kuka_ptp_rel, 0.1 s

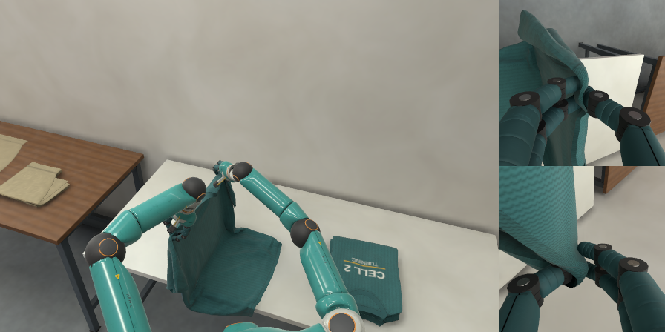R joints 100 31 -55 43 57 -53 -1, 805 -97 366, 81 17 -56, 40 53 75, 0, tips 0 -8 146, 12 4 148, -12 4 147. L joints 129 46 -94 83 -77 96 112, 522 124 365, 23 30 -92, 56 73 38, 0, tips 0 4 147, 12 -7 147, -12 -5 148. Torso joints 478. Base. Camera -412 161 1319, 77 -24 -60, -28 -96 2

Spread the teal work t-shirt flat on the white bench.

R: PTP_REL {A1 -0.45, A2 0.78, A3 0.05, A4 1.34, A5 -0.13, A6 -0.30, A7 0.45}
L: PTP_REL {A1 0.03, A2 -0.45, A3 0.08, A4 -0.20, A5 0.12, A6 0.05, A7 0.26}
SET_base({forward 2.3, left 3.2, turn_left 0.01})
